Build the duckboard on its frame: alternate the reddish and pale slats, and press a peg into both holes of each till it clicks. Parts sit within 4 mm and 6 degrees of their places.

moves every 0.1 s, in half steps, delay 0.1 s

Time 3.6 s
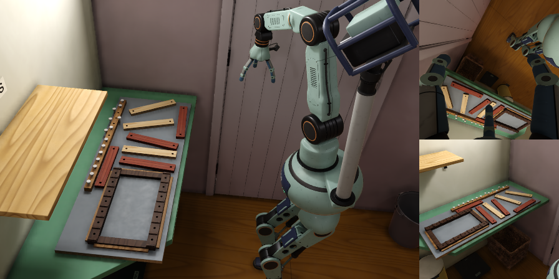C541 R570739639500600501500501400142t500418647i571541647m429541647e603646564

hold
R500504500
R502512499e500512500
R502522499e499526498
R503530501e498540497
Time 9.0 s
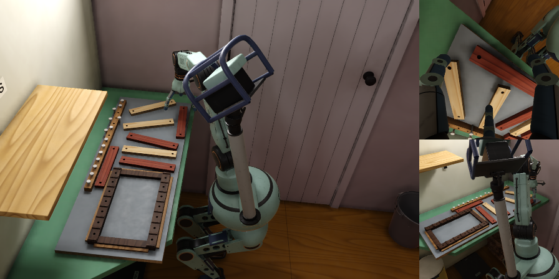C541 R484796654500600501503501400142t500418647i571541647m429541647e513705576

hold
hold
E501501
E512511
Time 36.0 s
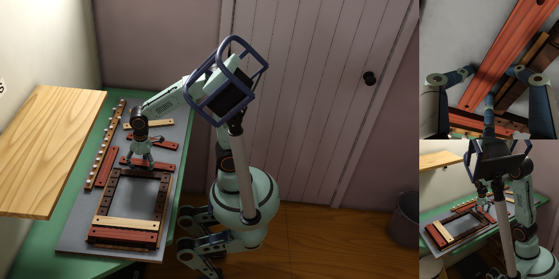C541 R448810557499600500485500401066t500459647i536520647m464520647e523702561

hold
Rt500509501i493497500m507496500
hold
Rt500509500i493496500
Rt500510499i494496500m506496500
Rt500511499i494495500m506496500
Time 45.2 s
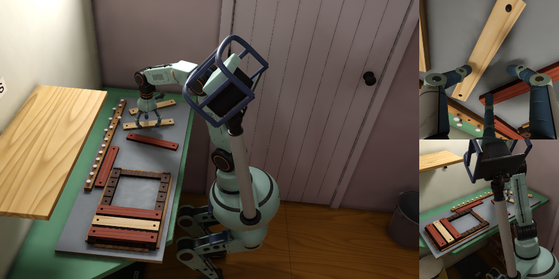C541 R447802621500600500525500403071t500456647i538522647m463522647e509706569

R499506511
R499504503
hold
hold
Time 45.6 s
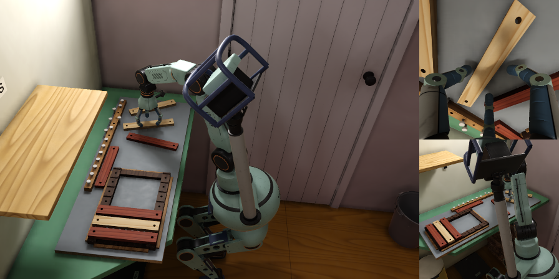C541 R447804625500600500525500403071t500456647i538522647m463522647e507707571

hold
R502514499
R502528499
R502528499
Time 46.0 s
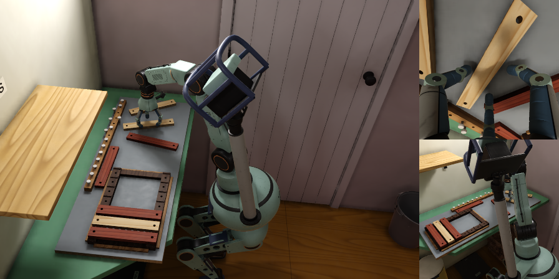C541 R447806625500600500525500403071t500456647i538522647m463522647e507707571

R501522497
R499512498
hold
hold
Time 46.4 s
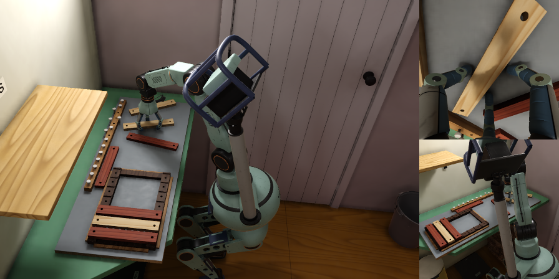C541 R447810624500600500525500403071t500456647i538522647m463522647e505708572

R500500500
Rt500511500i492495500m508496500
Rt500510500i493496500m507496500
Rt500510500i493496500m507496500
Rt500510500i493496500m507496500
Ri493496499m506496500
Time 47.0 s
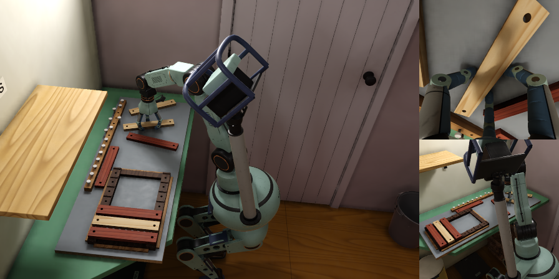C541 R447810624500600500525500403057t500465647i532519647m468519647e505708572

Rt500509500i493495499m506495500
Rt500511499i494495499m506494499
Rt500514497
Rt500517495
R500502500500500500500t500518494i495494499
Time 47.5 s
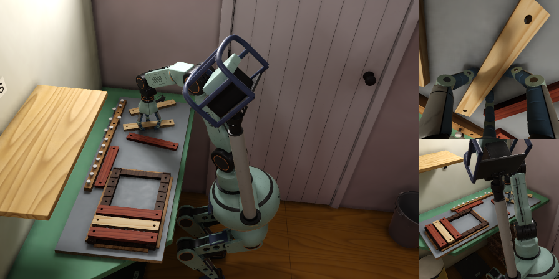C541 R447810624500600501525501403053t500469649i531521648m470520648e506708572

hold
hold
R500494500
R500486500t500512497
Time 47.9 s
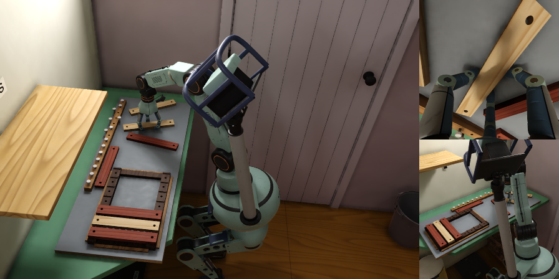C541 R447809624500600501525501403053t500471648i531522648m470521648e506708572

R500476500t500516494
R501470496t500517493
R500474475
R500480449500502500500t500518493
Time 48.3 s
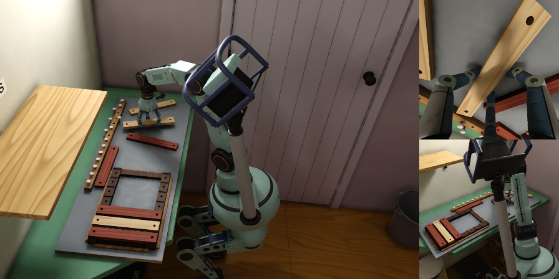C541 R447804624500600501525501403053t500472648i531523649m470522649e507707571

R499486420500506500500
R498490399500508500500
R497494391500508500500
R497494391500508500500
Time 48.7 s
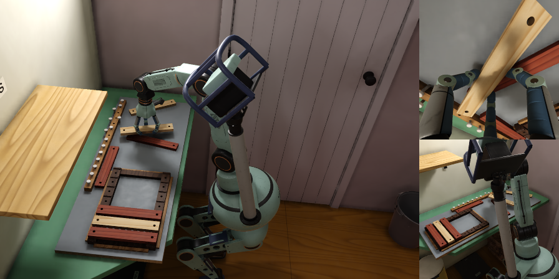C541 R447801602499600502520502402053t500473647i531523649m470523649e517703562

R497494391497510499500
R499494391497510499500
R500496392498508501500
R499496391498508501500
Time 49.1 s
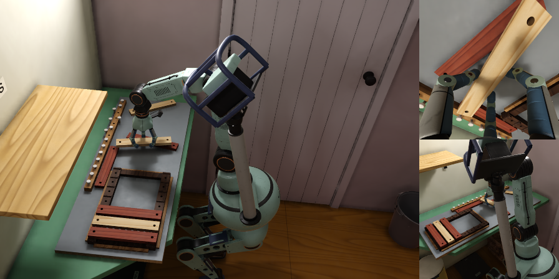C541 R446800581499600502514502401053t500473647i531523649m470523649e523702560

R497496391497510499500
R497496391497510499500
R498496393498508501500
R497496391498508501500
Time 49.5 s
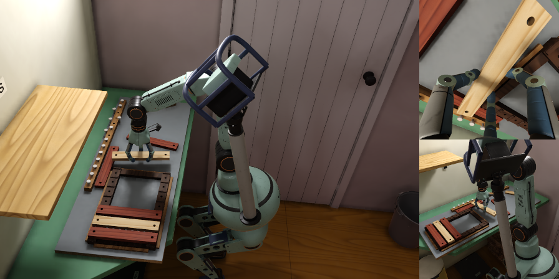C541 R446799554499600502506502400053t500473647i531523649m470523649e526701562

R497496389498510501500
R497496389497510499500
R499496389496510499500
R499496391498508501500
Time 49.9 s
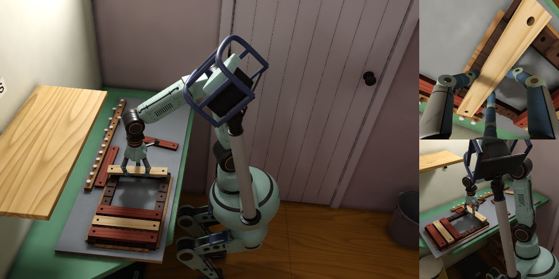C541 R446798533499600501500501400053t500473647i531523649m470523649e522702562

R497496391498508501500
R497496391497508499500
R498500406497506499500
R497502423
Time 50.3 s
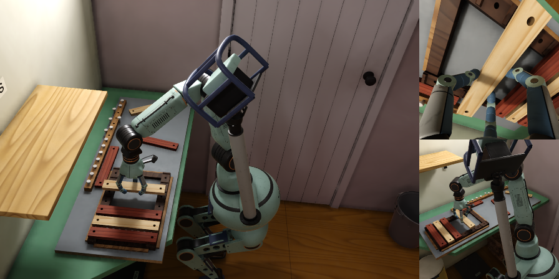C541 R446797510499600501494501400053t500473647i531523649m470523649e514704557

R498506450
R499508473
R501506489
R499504496
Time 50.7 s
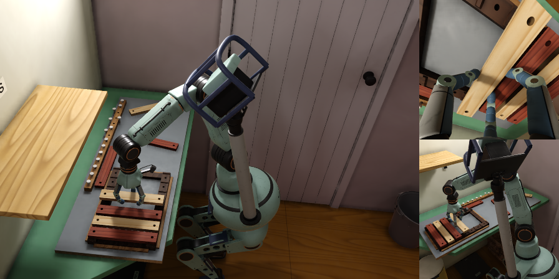C541 R446799500499600500493500400053t500473647i531523649m470523649e509706553

hold
hold
hold
R502500506
R503502509500502500500
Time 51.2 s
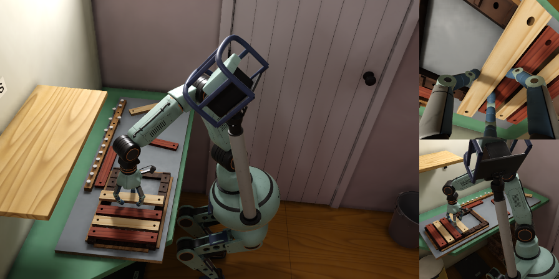C541 R445799500499600500493500400053t500473647i531523649m470523649e509706552

R503508508
R501516502
R498518501
R498516501
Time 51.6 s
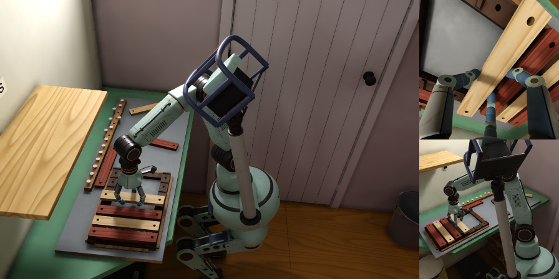C541 R446801501500600500492500400053t500473647i531523649m470523649e508706552

R500508500
hold
hold
hold
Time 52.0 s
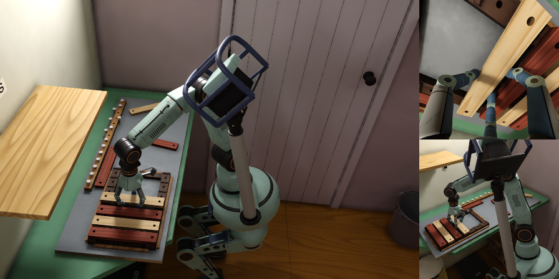C541 R446803501499600500492500400053t500473647i531523649m470523649e508706552

R500500500t500504499i496494499m505493499
Rt500501500i499498500m501497500
Rt500499500i501501500m499501500
R500500500498500501500t500498500i503502500m497502500
R501496502492500501500t500496499i505503499m495503499
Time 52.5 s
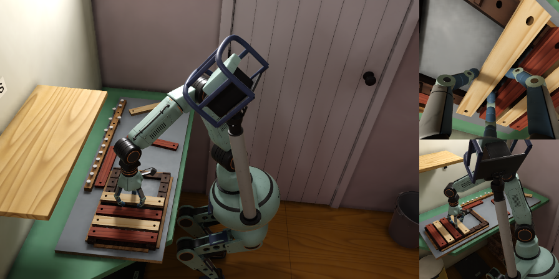C541 R446803501499600500492500400056t500470648i531524649m469524649e508706552

R501490502484500501500t500484498i512503498m488503498
R499488492479500501500t500486498i509501498m491501498
R498490482479500501500t500491499i504498499m497498499
R498494475t500499500i497496499m502496499
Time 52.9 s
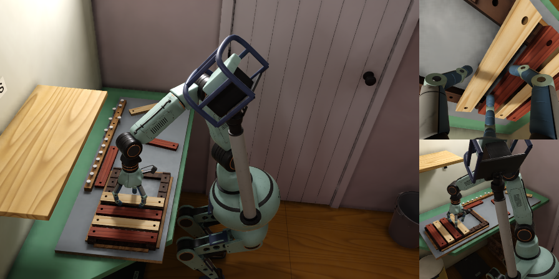C541 R446801499499599486492486401078t500456646i541526647m460525647e511705555

R498496475496500501500
R500498481i497497500
R499498490
R499494498506500498500
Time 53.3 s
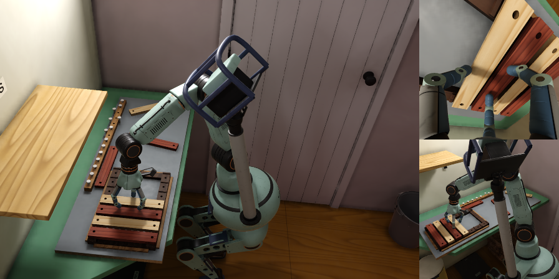C541 R445800495498599484493484402072t500456647i538522647m462522646e510705554

R501490502512500498500
R501488516t500501500
R503488533504500501500
R505492559502502499500
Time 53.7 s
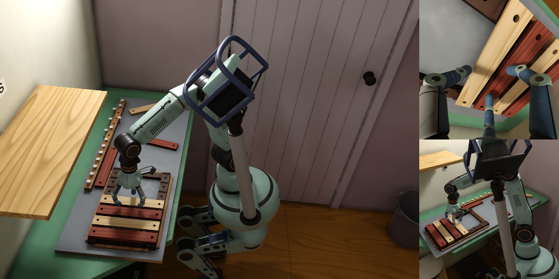C541 R445798497499599489492489401071t500457647i537522647m462522646e510705554

R508498580502504499500
R507502590504506501500
R506504595504506501500
R507504597504506499500
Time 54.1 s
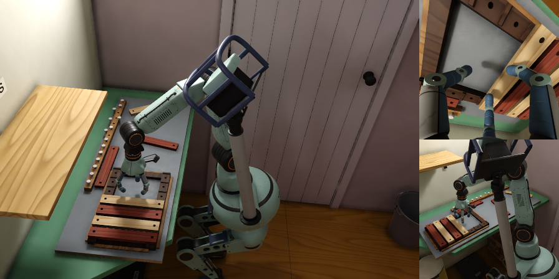C541 R447798515498600491489491401070t500457647i537522647m462522646e517703560

R510504598504506499500
R508504599506506500500
R507504597506506500500
R506506595506506498500
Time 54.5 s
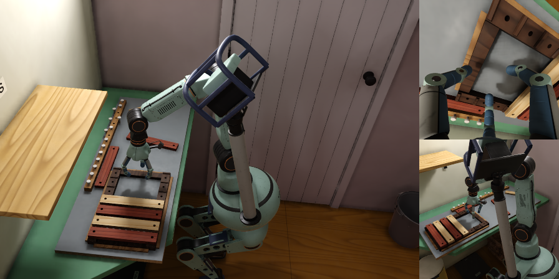C541 R449799537498600494485494401070t500457647i537522647m462522646e525701563

R508506599506506498500
R508504599504506501500
R510504598504506501500
R508504599506506498500
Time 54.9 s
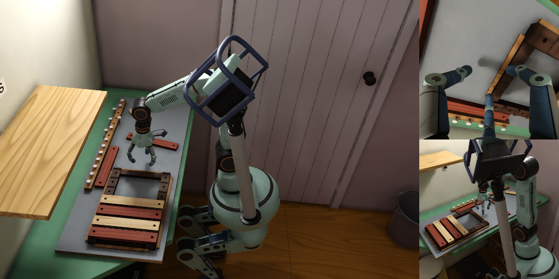C541 R450800558499600496480496402070t500457647i537522647m462522646e530701561

R507506597506506498500
R506506599506506500500
R507506597506506500500
R507506584
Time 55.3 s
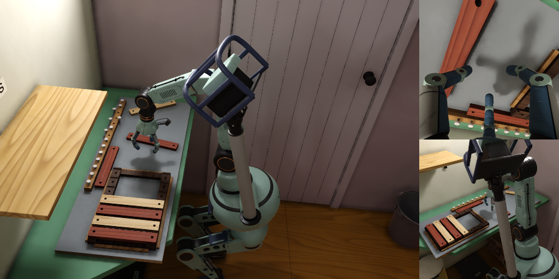C541 R452801580499600499476499403070t500457647i537522647m462522646e529701559

R504508568502502499500
R503510546
R502510525
R501506508
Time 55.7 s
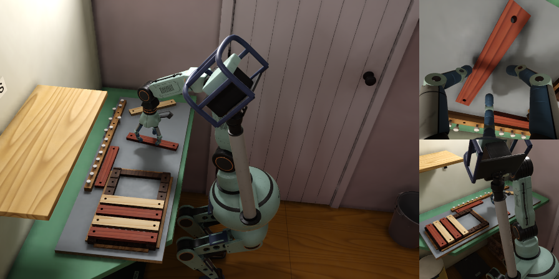C541 R453803593499600500474499403070t500457647i537522647m462522646e524701559

R499504503
hold
hold
hold
R502514499
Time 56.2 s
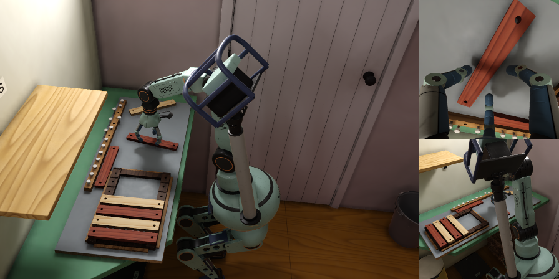C541 R453804594500600500474500403070t500457647i537522647m462522646e523702559

R502528499502500499500
R500528500
R499522498
R500514500
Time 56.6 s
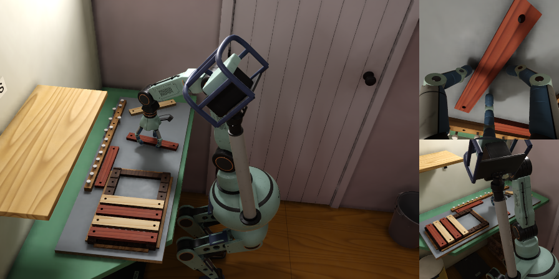C541 R454808594500600501474501403070t500457647i537522647m462522646e522702560

R500504500
hold
hold
Rt500510500i493496500m507496500
Rt500509501m506496501
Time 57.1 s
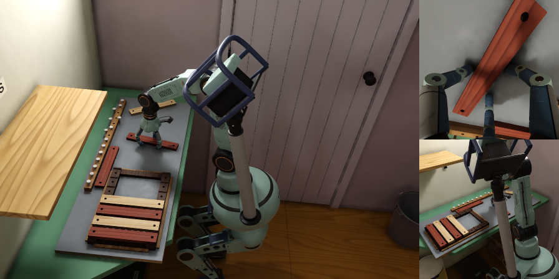C541 R454810594500600501474501403070t500457647i537522647m462522646e521702560

Rt500509501m506496501
Rt500509500i494496500m506496500
Rt500509500i494496500m507496500
Rt500510499m507495499
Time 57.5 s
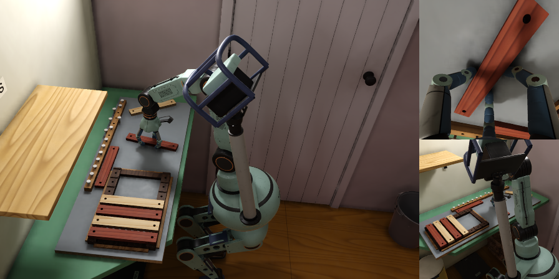C541 R454810594500600501474501403056t500466648i532519647m468519647e521702560

Rt500511499
Rt500514497m505495499
Rt500516495i496495499
Rt500518493
hold
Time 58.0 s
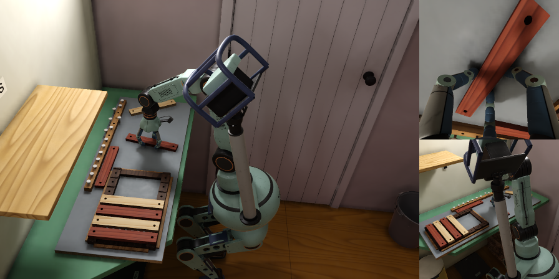C541 R454809594500600501474501403054t500470649i531521648m470521648e521702560

hold
R500494500
R500486500t500510498
R500476500t500512498
